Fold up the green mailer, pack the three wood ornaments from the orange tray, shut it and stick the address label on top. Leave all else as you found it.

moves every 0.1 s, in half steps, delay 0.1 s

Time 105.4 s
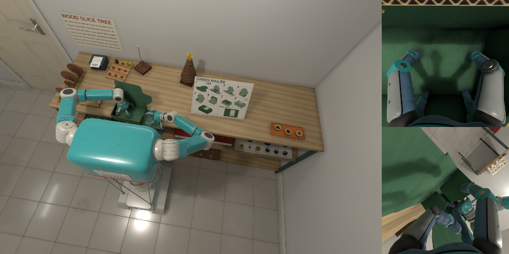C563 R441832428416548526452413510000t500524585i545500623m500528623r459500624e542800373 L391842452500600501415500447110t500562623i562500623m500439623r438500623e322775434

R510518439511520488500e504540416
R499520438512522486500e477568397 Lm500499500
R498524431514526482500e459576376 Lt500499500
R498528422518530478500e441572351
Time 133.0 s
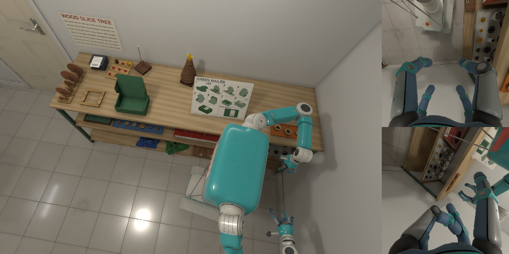C563 R644804268518547586533414540000t500523584i573500623m500512625r433500627e573788185 L665804337500600500447500585069t500541623i541500623m500459623r459500623e682757408

hold
hold
hold
L510506549 B500500500
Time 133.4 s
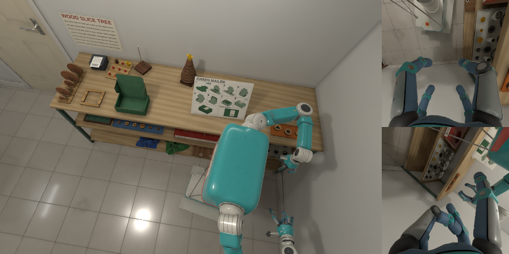C563 R644804268518547586533414540000t500523584i573500623m500512625r433500627e573788185 L664804337500600500448500585069t500541623i541500623m500459623r459500623e682757408

L523514598500498500500
L523516619
R503496506500498500500 L529520620500494500500
R508500502 L529520615
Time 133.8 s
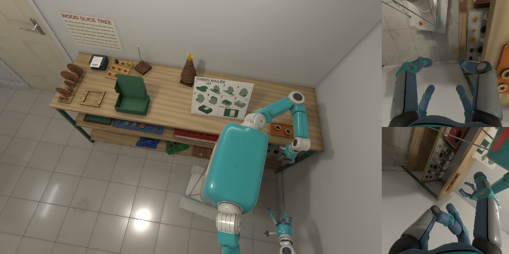C563 R644804268518547586533414540000t500523584i573500623m500512625r433500627e572789186 L670808361500600499446501584069t500541623i541500623m500459623r459500623e669754433

L523516614
R491496500 L522516611500498500500
R495498497 L530518609
R500498496500502500500 L533518608502498501500
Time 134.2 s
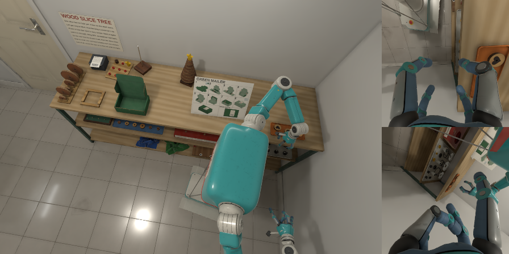C563 R644804268518547587533414540000t500523584i573500623m500512625r433500627e573789185 L677813389500600499444501583069t500541623i541500623m500459623r459500623e649743451

R498498499 L530518611
L527522612500498500500
L526526604500498500500
L525532590
